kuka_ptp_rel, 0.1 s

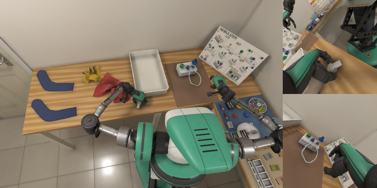R joints 149 77 -137 131 43 -47 63, 537 -245 1033, 44 -1 -90, 89 17 43, 25, tips 15 19 124, 15 74 125, 6 44 74, -10 40 66, -21 39 59. L joints 82 83 -81 113 120 -71 -73, 388 263 889, -1 0 -100, 10 100 0, 42, tips 15 -18 125, 24 -75 126, 6 -75 125, -10 -40 66, -21 -39 59. Torso joints 220. Base. Camera -130 210 1997, 47 4 -88, 10 -100 1

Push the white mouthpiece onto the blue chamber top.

R: GRIP(25.1)
L: PTP_REL {A1 -0.09, A2 -0.14, A3 -0.05, A4 -0.16, A5 -0.06, A6 0.09, A7 -0.08}
L: GRIP(32.1)
L: SET_thumb({thumb_x 0.1, thumb_y -3.0, thumb_z 0.0})
L: SET_index({index_x 0.0, index_y 2.9, index_z 0.0})
L: SET_middle({middle_x 0.0, middle_y 2.5, middle_z 0.0})
